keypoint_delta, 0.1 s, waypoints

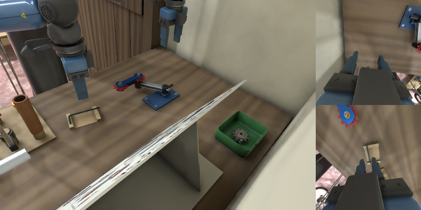R -191 365 434, 0 100 0, 46 0 -89, 22. L 71 339 735, 0 100 0, -73 0 -68, 60. Base. Camera 1276, 4 68 73, 100 -6 0

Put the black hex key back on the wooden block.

R501475500483500535517500467 L500500501501499497501500497 B500500500
